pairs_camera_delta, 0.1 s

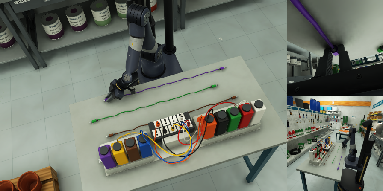R -210 20 1721, -61 56 56, 25 80 -54, 15. Base. Camera 1443, -10 -54 -83

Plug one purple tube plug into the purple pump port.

position x=+0 y=-2 z=-2 rotation rx=+0.1 ry=+0.0 rz=+0.1 grip=-15 | base forward=+0 left=+0 turn_left=+0.0
